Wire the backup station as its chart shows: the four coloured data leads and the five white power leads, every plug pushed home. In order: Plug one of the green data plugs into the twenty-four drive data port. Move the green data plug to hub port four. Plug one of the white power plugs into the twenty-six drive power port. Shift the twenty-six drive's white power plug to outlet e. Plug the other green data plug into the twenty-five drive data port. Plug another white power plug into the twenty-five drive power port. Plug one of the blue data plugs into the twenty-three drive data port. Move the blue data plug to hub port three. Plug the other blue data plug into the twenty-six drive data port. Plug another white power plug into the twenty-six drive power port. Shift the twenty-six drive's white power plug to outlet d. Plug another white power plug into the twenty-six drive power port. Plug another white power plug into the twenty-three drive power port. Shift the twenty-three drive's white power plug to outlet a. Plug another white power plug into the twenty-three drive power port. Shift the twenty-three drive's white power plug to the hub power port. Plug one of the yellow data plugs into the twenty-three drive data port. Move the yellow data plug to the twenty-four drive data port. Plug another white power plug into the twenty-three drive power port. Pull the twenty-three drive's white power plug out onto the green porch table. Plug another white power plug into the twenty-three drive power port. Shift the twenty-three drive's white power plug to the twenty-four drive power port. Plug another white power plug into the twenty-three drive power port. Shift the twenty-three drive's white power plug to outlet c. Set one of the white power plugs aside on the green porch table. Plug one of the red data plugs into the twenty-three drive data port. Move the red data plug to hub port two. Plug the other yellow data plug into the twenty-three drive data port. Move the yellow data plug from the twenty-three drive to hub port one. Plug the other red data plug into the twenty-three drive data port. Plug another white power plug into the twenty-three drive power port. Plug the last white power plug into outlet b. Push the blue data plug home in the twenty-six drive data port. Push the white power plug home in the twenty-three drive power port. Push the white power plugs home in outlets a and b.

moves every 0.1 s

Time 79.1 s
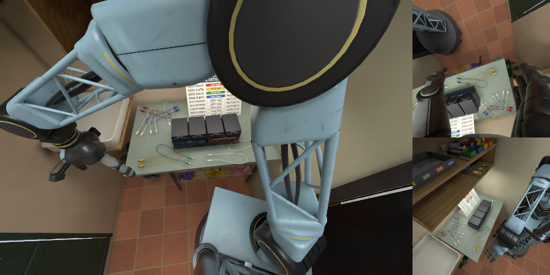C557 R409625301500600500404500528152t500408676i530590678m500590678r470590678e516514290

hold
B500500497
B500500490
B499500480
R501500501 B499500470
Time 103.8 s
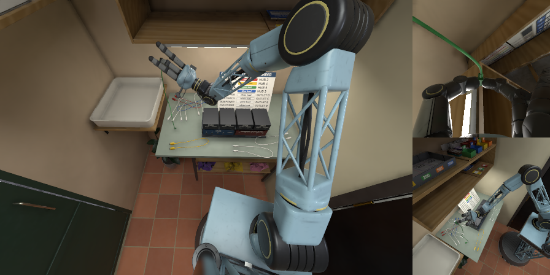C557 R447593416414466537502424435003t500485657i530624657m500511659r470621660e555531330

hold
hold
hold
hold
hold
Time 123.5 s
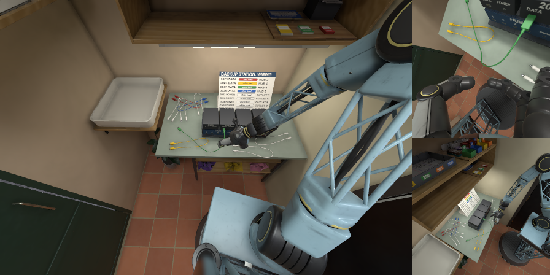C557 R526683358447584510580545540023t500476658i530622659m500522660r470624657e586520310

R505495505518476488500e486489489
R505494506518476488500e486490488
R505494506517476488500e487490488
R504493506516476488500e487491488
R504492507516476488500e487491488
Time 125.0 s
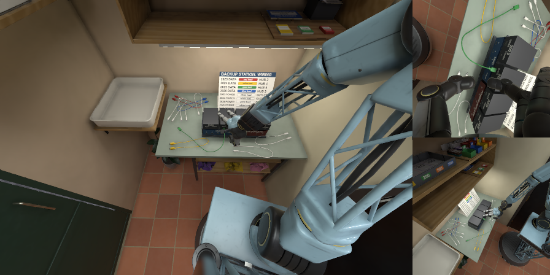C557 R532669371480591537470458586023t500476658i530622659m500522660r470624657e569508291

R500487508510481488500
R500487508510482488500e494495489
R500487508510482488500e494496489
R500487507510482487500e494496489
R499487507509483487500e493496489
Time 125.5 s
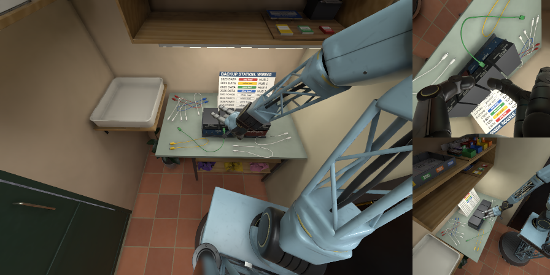C557 R532663374485587546438455564023t500476658i530622659m500522660r470624657e565505285

R499487506508485488500e493496490
R499487507508485488500e494497490
R498487506508486489500
R498488505507487489500
R498489505507488490500
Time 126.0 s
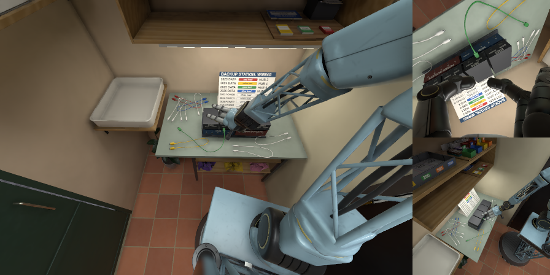C557 R531656378490583555414465537023t500476658i530622659m500522660r470624657e561503280

R498489505507488490500
R499489505506489490500e498498492
R497489504505490491500e497498492
R498490504505491491500e497498493
R498491503505491492500
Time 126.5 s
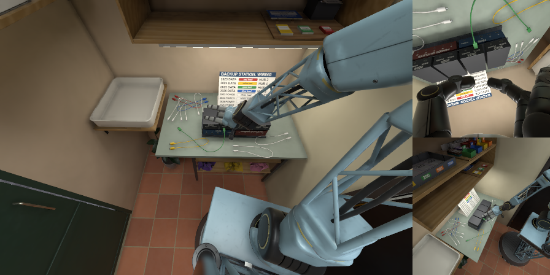C557 R530651380492579561405476519023t500476658i530622659m500522660r470624657e560502276

R498491503505492493500
R498491503504493493500
R497492502504493494500
R498493502503494494500
R499495502503495495500
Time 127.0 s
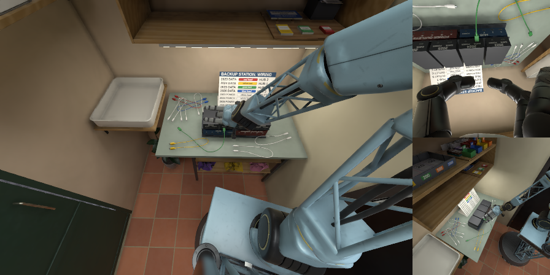C557 R529646382493575566401488503023t500476658i530622659m500522660r470624657e558501273

R499495502503496496500
R499496501502497497500
R499496501502497497500
R499497501
R500498501501499499500
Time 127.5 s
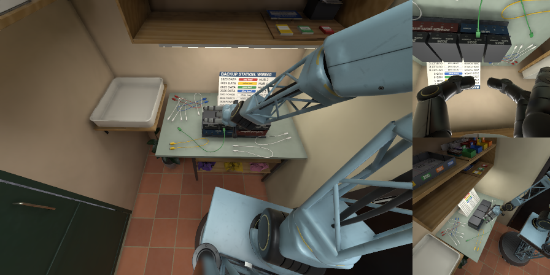C557 R529645382493573568400493498023t500476658i530622659m500522660r470624657e557501272

R500499500500499499500
hold
R500500500
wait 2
Rt500499501m500501501
Rt500488511m500513510
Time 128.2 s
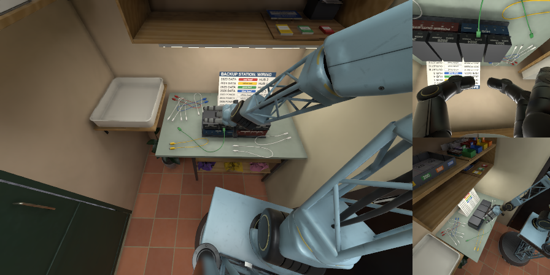C557 R529645382494573568400494497023t500475658i530622659m500522660r470624657e557501272

Rt500464521m500537520
Rt500446519m500557517
Rt500444508m500554507
Rt500464500
Rt500479495m500516497
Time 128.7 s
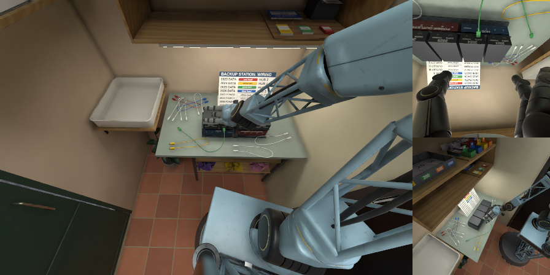C557 R529645382494573568400494497146t500416679i530622659m500585679r470624657e557501272

Rt500491497
hold
Rt500502498m500499499
Rt500509502m500485504
Rt500528508m500480506
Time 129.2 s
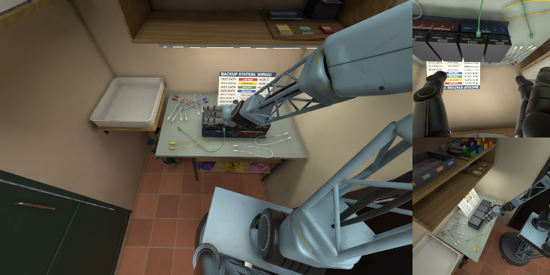C557 R529645382494573568400494497152t500412676i530622659m500587678r470624657e557501272

Rt500531508m500480505
Rt500527506m500480504
Rt500517503m500480503
Rt500512501m500480502
Rt500510500m500480501
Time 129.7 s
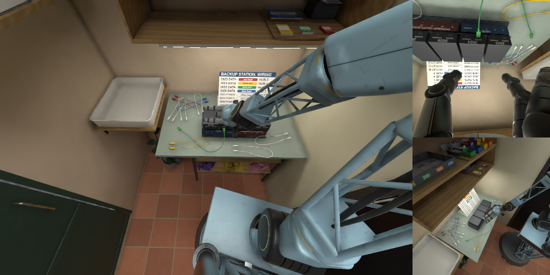C557 R529645382494573568400494497090t500443685i530622659m500556685r470624657e557501272

Rt500508499m500485500
Rt500509498m500489499
Rt500510497m500493498
Rt500511497m500495498
Rt500512496m500495498
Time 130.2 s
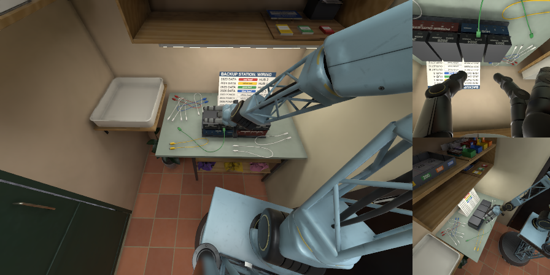C557 R529645382494573568400494497058t500457682i530622659m500538684r470624657e557501272

R500503500t500522494m500481494
R500510502t500515495m500486495
R500518504500501501500t500508496m500492496
R500527505e514510538
R500533506499501501500e516514546
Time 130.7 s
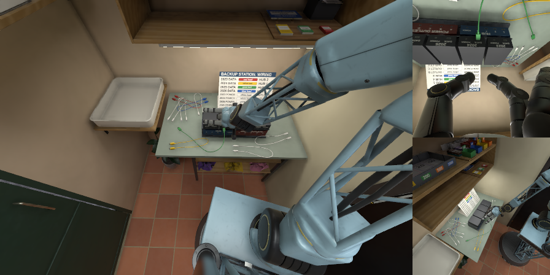C557 R528651384494573568400493498027t500474676i530622659m500524678r470624657e560503281

R501538507e517519553
R501541508e516523556
R501542507e517528557
R501542506e516531556
R501542505501500500500e515534554
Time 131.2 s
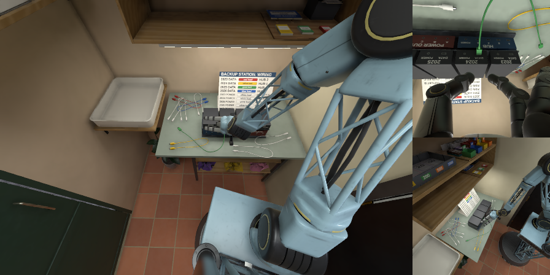C557 R529672387494574567400493499028t500473676i530622659m500525678r470624657e568516309

R500540505e513535550
R500537505501499499500e511534544
R500531506
R501526507501499500500
R500521507501500500500
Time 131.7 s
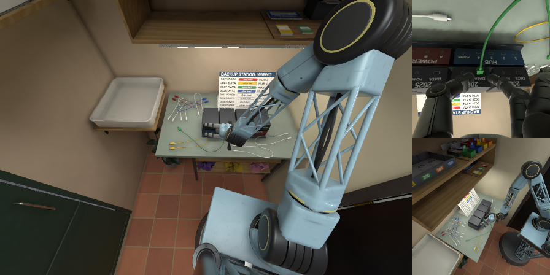C557 R529689390494573568400494498028t500473676i530622659m500525678r470624657e573532330

R500516505
R499510503
R500504502
hold
R500500500
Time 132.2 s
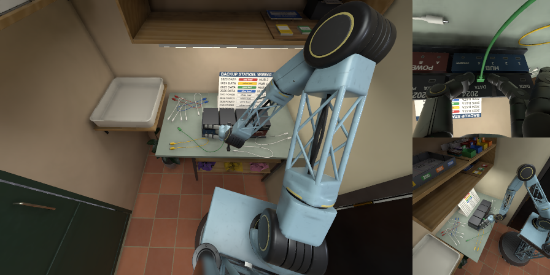C557 R529695393494573568400494498028t500473676i530622659m500525678r470624657e574537335

hold
hold
hold
R500500498t500503500i500503498m500497500
R500500497t500505500m500494500
hold
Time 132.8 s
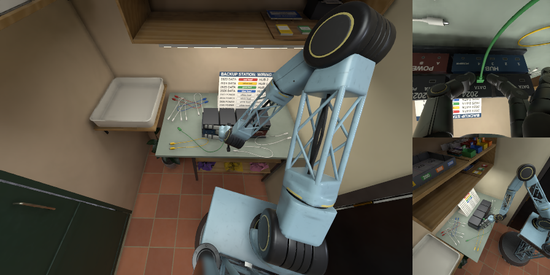C557 R529695392494573568400494498022t500476676i530624658m500521678r470624657e574537335

Rt500505500m500494500
Rt500505500m500494500
Rt500505500m500494500
Rt500499500m500494500
Rt500506498i500499501m500490496
Rt500518492i500494505m500473486r500497503
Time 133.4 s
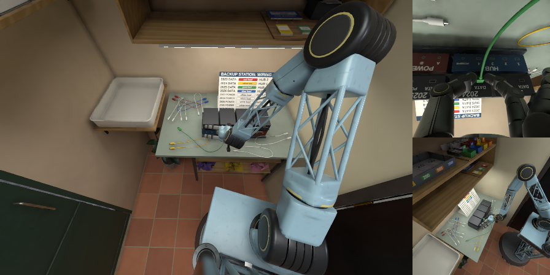C557 R529695392494573568400494498014t500478676i530624657m500515679r470624657e574537335

Rt500529485i500493506m500459474r500493506
Rt500531484i500492506m500457472r500491508
Rt500531484i500492506m500456472r500492507
R500499499i500492506r500492506
Ri500492505r500493505
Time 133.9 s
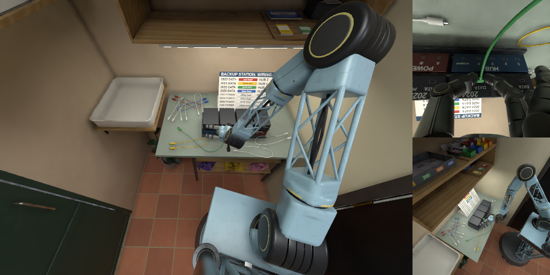C557 R529695392494573568400494498010t500481675i530614666m500514678r470614666e574537335

Ri500508494r500508493
Ri500514489r500511491
Ri500513490r500512490
Ri500508493r500509493
hold
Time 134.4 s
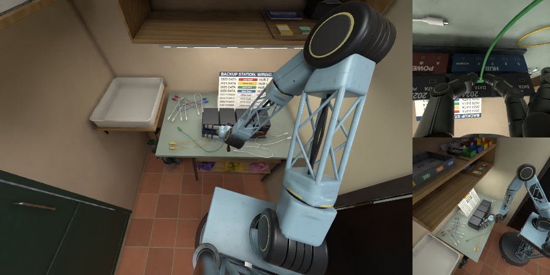C557 R529695392494573568400494498010t500481675i530624657m500514678r470624658e574537335

hold
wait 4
R500499497
R500499494
R500499491
R500500488
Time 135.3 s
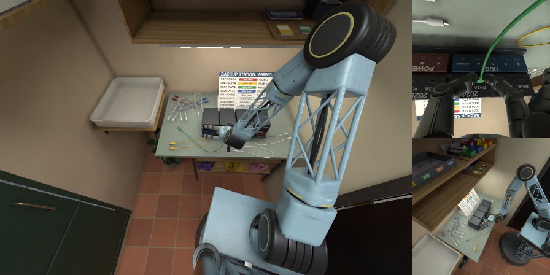C557 R529695391494573569400494498010t500481675i530626656m500514678r470625656e574537335

R500499486e504499498
R500499488e504499499
R500500493e502499500
Re500499500
hold
